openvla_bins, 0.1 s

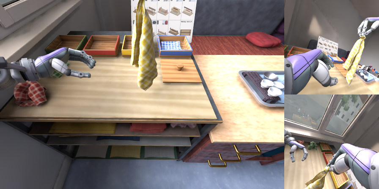R -7 -262 297, -17 58 79, -72 -63 31, 0, tips 12 42 124, 21 47 125, 6 51 126, -13 47 121. L -177 -88 410, 88 30 36, -12 89 -44, 36, tips 15 -22 124, 21 -72 126, 4 -73 125, -12 -72 121. Base. Head 0 50. Camera 436, 0 -64 -77

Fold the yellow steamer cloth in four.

127 128 128 127 125 120 0 128 128 128 128 128 128 128 128 128 128 128 128 131 129 128 125 129 125 95 128 128 128 128 128 128 128 128 128 128 128 128 128 128 128 128 128
